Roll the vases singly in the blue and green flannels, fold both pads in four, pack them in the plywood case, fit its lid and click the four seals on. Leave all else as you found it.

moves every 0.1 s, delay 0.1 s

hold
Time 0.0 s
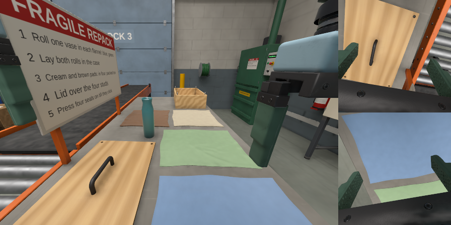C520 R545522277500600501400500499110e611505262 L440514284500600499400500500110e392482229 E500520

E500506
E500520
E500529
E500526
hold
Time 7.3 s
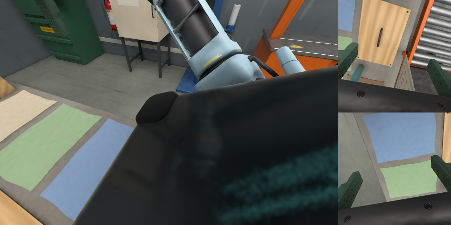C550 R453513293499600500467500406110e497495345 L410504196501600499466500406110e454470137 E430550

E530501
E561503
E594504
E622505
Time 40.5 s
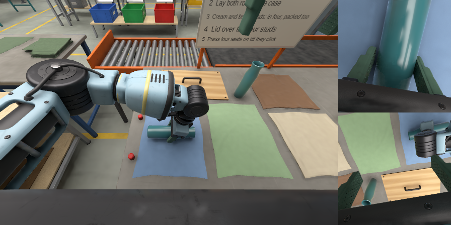C553 R545512300500600501400500499110e609494276 L502611308466594501501500600064e447541301 E500553

L500500500500500500508
hold
L500500500500500500504
L500499500
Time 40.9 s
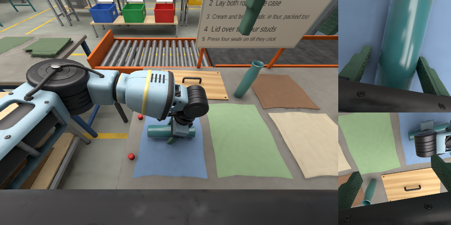C553 R545512300500600501400500499110e609494276 L502611308466594501501500600076e447541301 E500553

L500497500
L501491500
L502485500
L502478500
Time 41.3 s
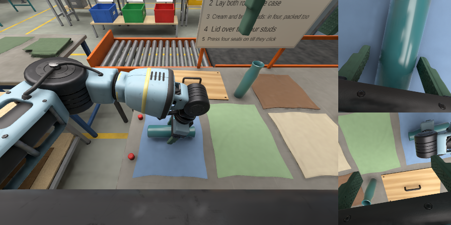C553 R545512300500600501400500499110e609494276 L503608308466594501501499600076e447540301 E500553

L501473500500500500497
L500474499500500498500
L497479498499500496495
L489482495500500493500
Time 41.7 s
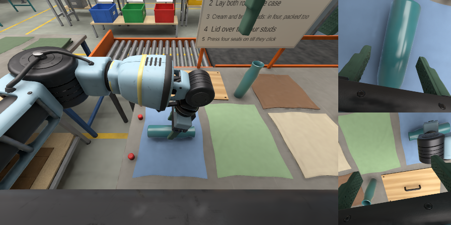C553 R545512300500600501400500499110e609494276 L503598308468595501501500600068e445534301 E500553

L481486490500499491495e462490499
L476489487499499490500e456494497
L475491485499499489495
L478494483499500490500
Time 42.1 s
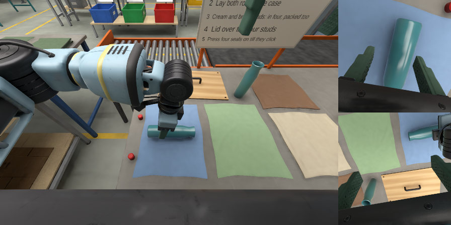C553 R545512300500600501400500499110e609494276 L494592303482598500500500600058e430531300 E500553

L481495481500500491495
L484497482500500493500
L488498484499500494495
L491499487499500495500
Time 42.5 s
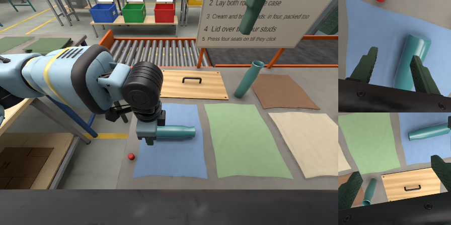C553 R545512300500600501400500499110e609494276 L486590295495600500500500600048e413532297 E500553

L494500490500500496497
L497500494
hold
L500500500
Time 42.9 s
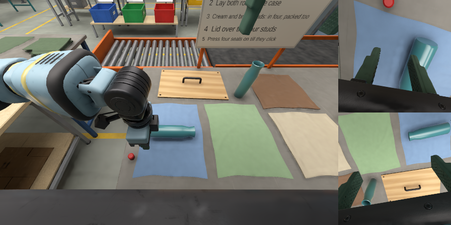C553 R545512300500600501400500499110e609494276 L484589292500600500500500600045e407533295 E500553

hold
hold
B493500500
B478500500
B465500500
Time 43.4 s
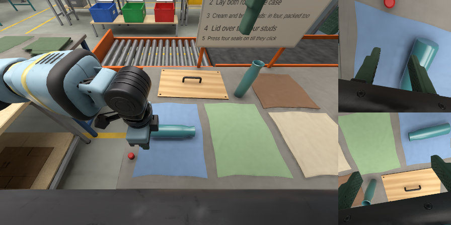C553 R545513300500600500400500499110e609494276 L484590291500600500500500600045e407533294 E500553

B460500500
B467500500
B482500500
hold
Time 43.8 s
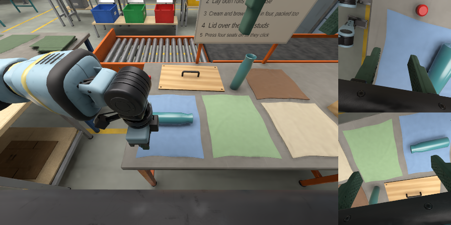C552 R544512300500600501400500499110e609494278 L484589292500600501500499600045e407533296 E500553

hold
hold
hold
hold
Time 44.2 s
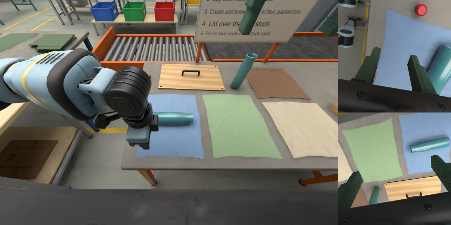C553 R545512300500600500400500499110e609494276 L484589291500600500500500600045e407533294 E500553

hold
hold
hold
R499500499500500501500
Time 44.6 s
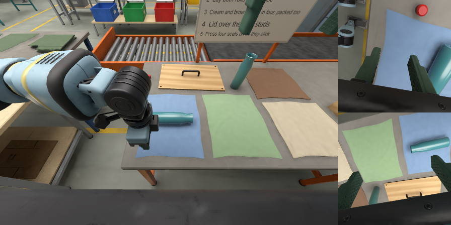C553 R545512300500600501400500499110e609494276 L484589292500600500500500600045e407533294 E500553

R497501499499500502500
R494503498497501504500
R491503497496502506500
R488503496496502507500
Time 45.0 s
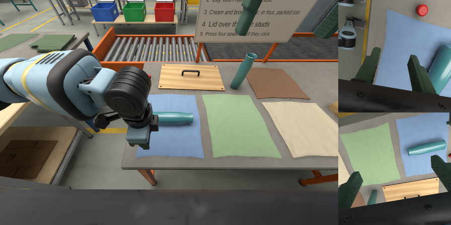C553 R542513299494600497400494501110e609496277 L484589292500600500500500600045e407533294 E500553

R486504495494502509500e502504501
R483504494492503511500
R481502493491504513500
R478501492490505514500
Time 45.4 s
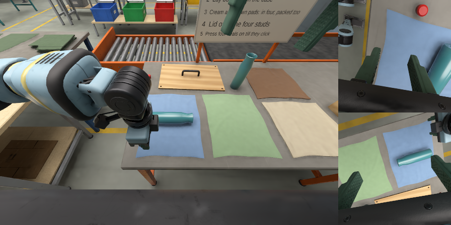C553 R536514297481597488402482505110e610497277 L484589292500600500500500600045e407533295 E500553

R477499490488506515500e505509502
R475496490485507517500e506511502
R474492490483509517500e505512503
R473488490482510518500e505513503
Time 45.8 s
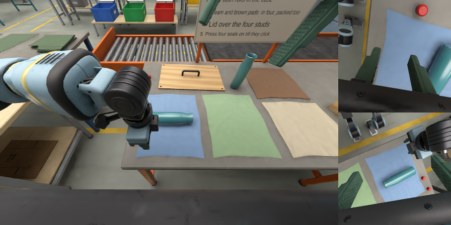C553 R525514292457586472410461521110e611502279 L484589292500600500500500600045e407533295 E500553

R473484490481510518500e506513502
R474480491479510517500e504510502
R474475492478511517500e504509501
R474471494476512517500e504509501
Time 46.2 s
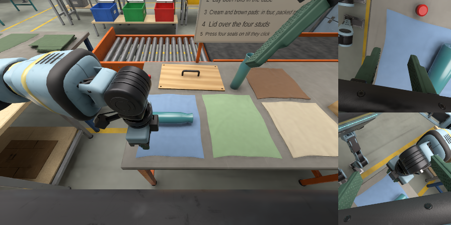C553 R512504288429556458430450552110e614507280 L484589292500600500500500600045e407533295 E500553

R477469497474512516500e504509501
R480467502472512515500e504509501
R483466508470513515500e504510501
R485465513468514514500e503509501
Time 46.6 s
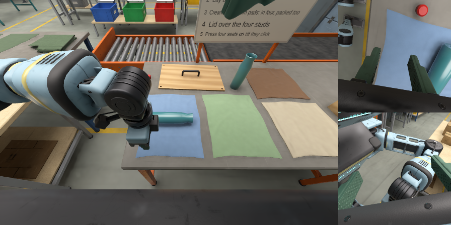C553 R504492288414524456450462578110e615510281 L484590292500600500500500600045e407533295 E500553

R489467520465514513500e504509500
R493470526463514513500e505511500
R496475533462514512500e504512501
R499481539461514511500e503511501
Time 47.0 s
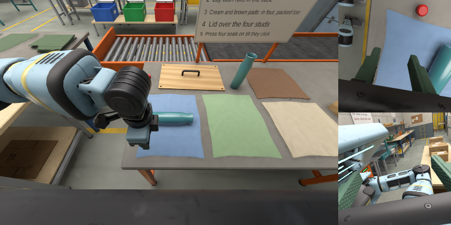C553 R499477297405486473472504596110e616514281 L484589292500600500500500600045e407533295 E500553

R502489544460513510500e504510500
R505498547458513509500
R507508547458513507500
R509519548457514506500
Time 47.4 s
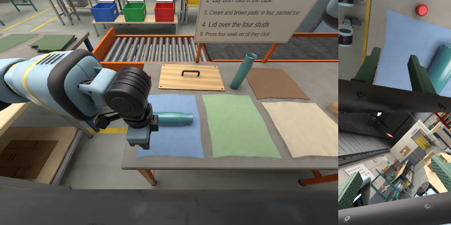C553 R500474317406467508486559580110e618519281 L484590292500600500500500600045e407533295 E500553

R510528547457514505500
R512537543457513504500
R513545538458513503500e504510499
R514552531458513502500e502514501
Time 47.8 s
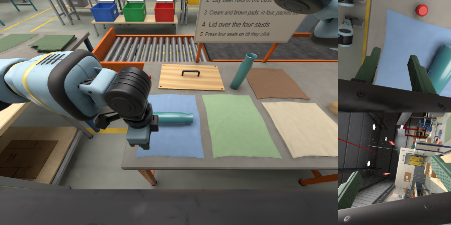C553 R506490338415482549492597521110e620524280 L484590292500600500500500600045e407533295 E500553

R513559522459513501500
R510563512461512498500
R504569502461511496500
R496573490463509493500
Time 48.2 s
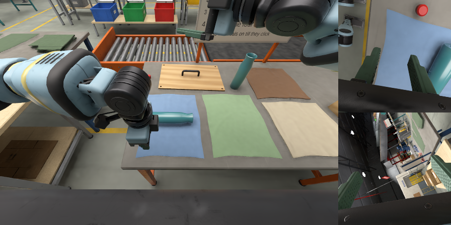C553 R510514345424514563492595469110e620527281 L484589292500600500500500600045e407533295 E500553

R491574480465507491500e488508511
R493572472468507489500e485508512
R497566468471506487500e486508511
R501560464472506486500e487506510
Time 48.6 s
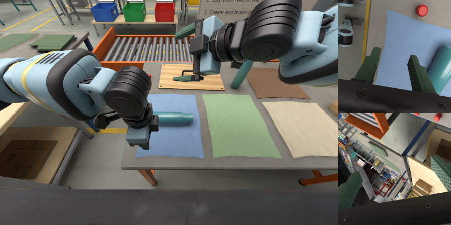C553 R507546335436555553498568427110e616530284 L484589292500600500500500600045e407533294 E500553

R505555462474506485500e486507510
R508548462478506485500e487508509
R511542462480505485500e487508508
R513535464483504485500e488506507
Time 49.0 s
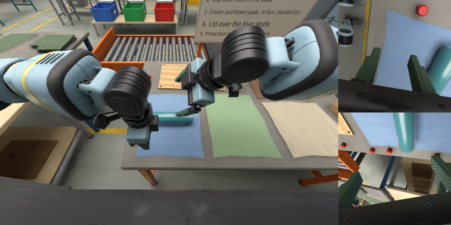C553 R510569319456584532501537407110e610534288 L484589291500600500500500600045e407533294 E500553

R514530465485504485500e490505506
R514524468487503486500e488505506
R515519472489503487500e490504505
R515516475490502487500e490505505
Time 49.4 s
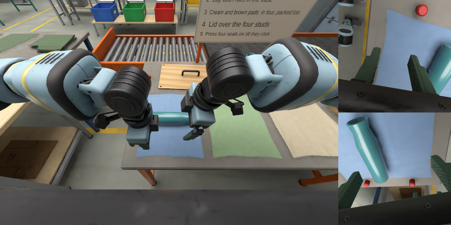C553 R516582304477596514502515401110e606536291 L484589291500600500500500600045e407533294 E500553

R513511479492502489500e491504504
R511509482493501491500e493503503
R510507485495501492500e495503502
R509505488496501493500
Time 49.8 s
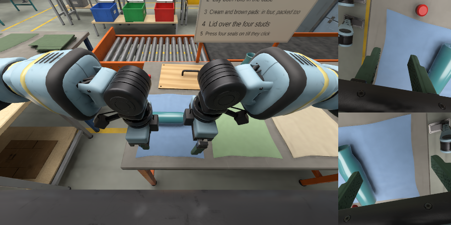C553 R522587294495600503500503400110e602539293 L484589291500600500500500600045e407533295 E500553

R506503491497500495500
R504503495498500497500
R501501498
hold
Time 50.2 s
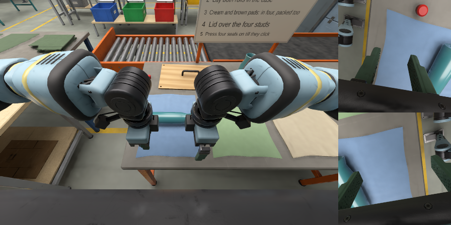C553 R524589292500600500500500400110e602539293 L484590292500600500500500600045e407533295 E500553

hold
hold
R499505501500500500489 L500505500
R498511501500500500467 L501511501500500500496
R498518502 L501517502
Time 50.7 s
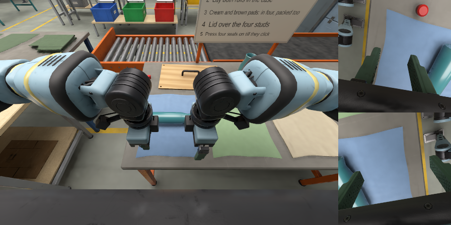C553 R524590292500600500500500400099e601540294 L484591292500600500500500600045e407534295 E500553

R497523503500500500463 L501521502500500500497
R497525502 L502524501
R498524501501500500473 L501524501
R499524501 L501524501
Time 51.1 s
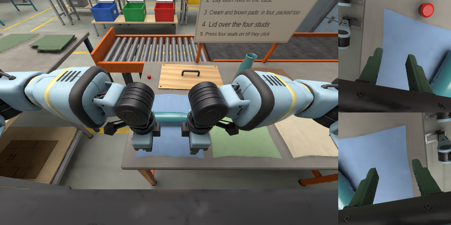C553 R522600293500600500500500400047e600545293 L485601292500600500500500600038e408539295 E500553

R499524501 L501523501
R500521500 L500520500
R500518500 L500516500500500499497
R500513500 L500512500
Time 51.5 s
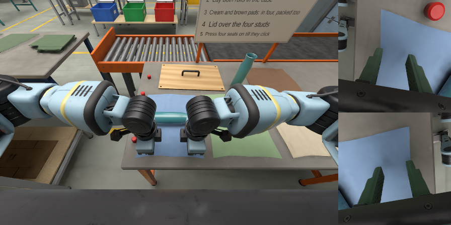C553 R522610293500600500500500400036e600551293 L485610293500600500500500600038e409545295 E500553

R500509500 L500509500
hold
L500501500
hold
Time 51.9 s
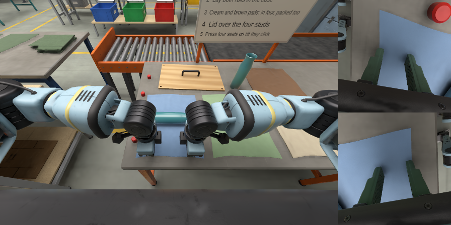C553 R522613293500600501500501400036e600554292 L485613293500600500500500600035e409548294 E500553

hold
R500501500
R500502500 L500502500
R500502500
R500502500 L500502500
R500503500 L500503500
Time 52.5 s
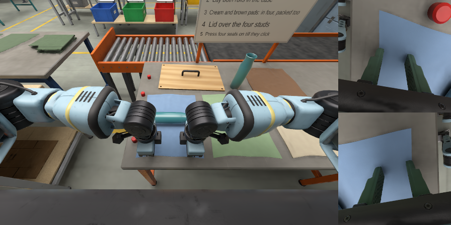C553 R522614293500600501500501400036e600554292 L485614293500600500500500600035e409548294 E500553

L500503500
R500502500 L500503500
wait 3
L500502500
hold
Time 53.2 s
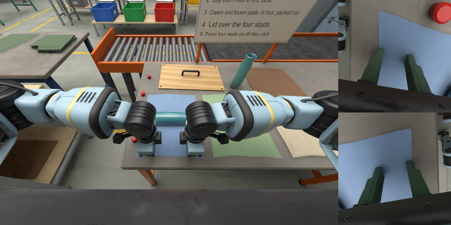C553 R522614293500600500500500400036e600554292 L485614293500600500500500600035e409548294 E500553

hold
hold
R500503500499500500500 L500503500499500500500
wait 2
R500502500499500500494 L500503500500500500496
R500502501 L500502501
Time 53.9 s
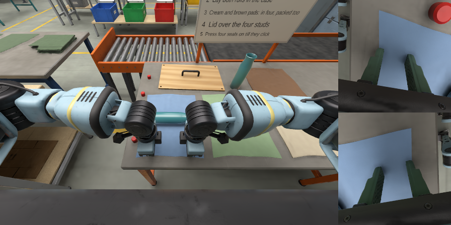C553 R522614294500600500500500400036e600554292 L485614293500600499500501600035e409549294 E500553

R500503502500499500490 L500503502500500500496
L500503502
R500503501499500499497 L499503502500500500496
R500503502 L499502503
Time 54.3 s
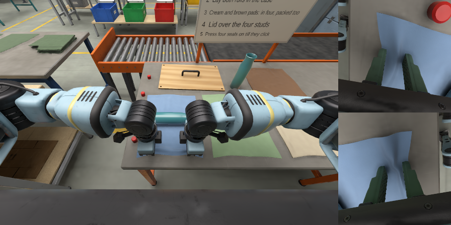C553 R522614294500600500501500400025e600554292 L485614293500600499500501600027e409549294 E500553

R500503503500500500497 L499503503500499500496
R501503503
R501503502500500500495 L500503502500500501496
R501503503 L500503503
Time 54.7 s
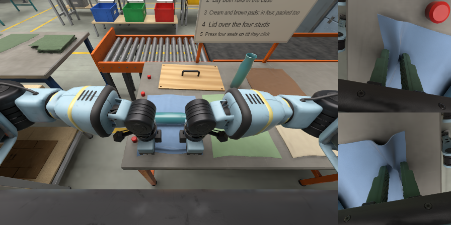C553 R522614295500600500501500400020e599554293 L485614294501600499500501600020e409549294 E500553

R500503503499500500497 L500503503500500500496
L499503503
R500503502500500500494 L499503503500500500497
R501503504500500499494 L499503504
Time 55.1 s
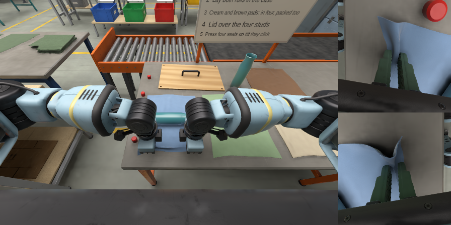C553 R522614296500600499500499400012e599554293 L485614295500600499500501600012e409548294 E500553

R501503504 L499503504500500500497
R501503503500500500500
hold
R500503501500500500490 L500503501
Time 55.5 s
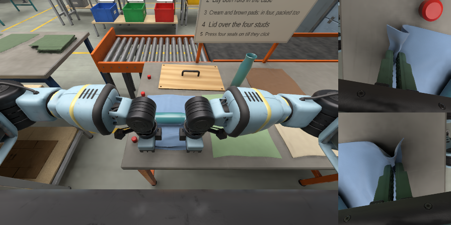C553 R522614297500600499501499400005e599554293 L485614296500600499500501600007e409548294 E500553

R500503501
hold
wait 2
R501499501 L499499501
R501495502 L499495501
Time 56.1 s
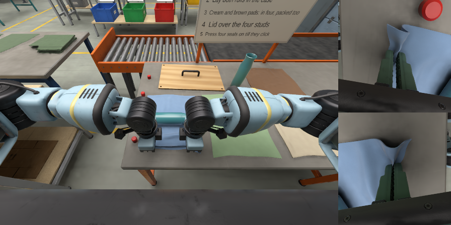C553 R522614297500600499501499400002e599554293 L485614296500600499500501600007e409548294 E500553

R500490502 L500490502
R500488502 L500488502
R500487503 L500487503
R500487504 L500487503
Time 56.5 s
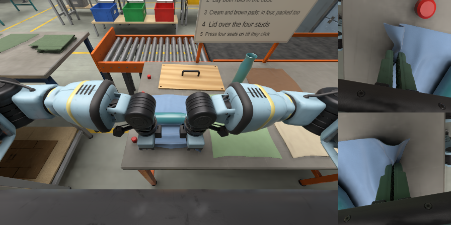C553 R522610297500600499501499400002e599552293 L485611297500600499500501600007e409547294 E500553

R500486505 L500486505
R500486506 L500486506
R500485508 L499486508
R500485509 L499486509
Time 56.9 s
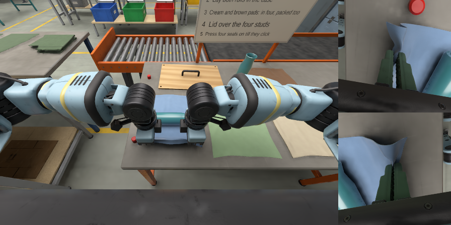C553 R522604299500600499500499400002e599549293 L485605299500600499500501600007e408543295 E500553

R500486510499500500500 L500486510499500500500
R500486512497500500500 L500486511497500500500
R500486514496500500500 L500486513496500500500
R501488515495500500500 L500488514494500500500
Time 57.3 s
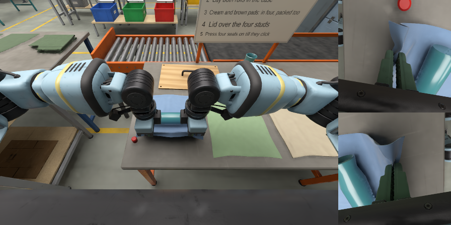C553 R522597304500600497501497400002e599545294 L485598303500600497500503600007e408540295 E500553

R501490516493500500500 L500490516493500500500
R500490518492501500500 L500491517492500501500
R500492519491500500500 L499493518491500501500
R500495519490500500500 L499494518490500500500
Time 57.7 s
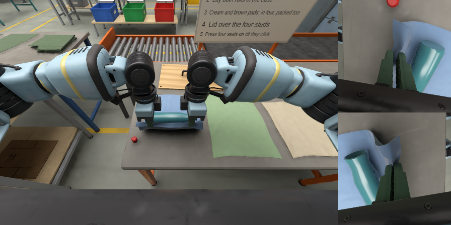C553 R522592311500599487500487401002e596543295 L485593310500599486500514599007e411539296 E500553

R501497519490500500500 L499497518490500500500
R501499519490500500500 L500499518490500500500e515499505
R500501519491500500500e482498506 L500501519490500500500
R501503519491500499500 L499503518491500500500
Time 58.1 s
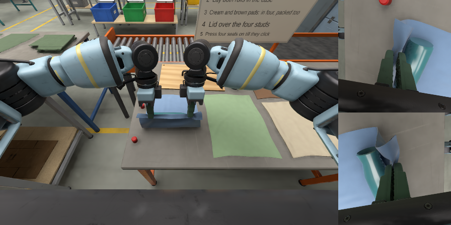C553 R522590320499595469501469405002e588543298 L485591319500595469500531595007e419539298 E500553

R501504518491500499500 L499505517492500500500
R500508516492500500500e480500504 L499507516492500501500
R501509515494500500500e481496504 L500508514493500501500
R501509513495500500500e482499503 L500510512494500500500
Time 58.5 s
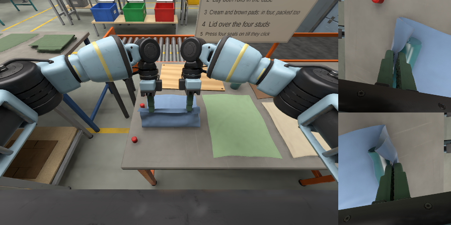C553 R522592327500591458501458409002e581543300 L485593326500591458500542591007e426541300 E500553

R501511511495500500500e482504502 L499511511496500500500
R501512509496500499500 L499511509497500501500
R501512507497500499500 L499511506497500501500
R501511505 L499511504
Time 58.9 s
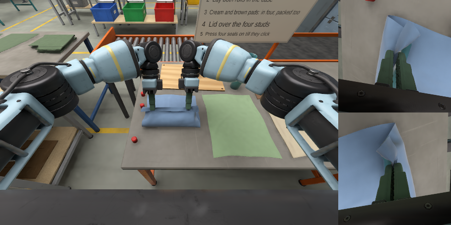C553 R522597332500587451501451413002e573544301 L485598331500587451500549587007e434544301 E500553

R500510502499500500500 L499510503499500500500
R501509500 L499509501
R501506500
R501502500
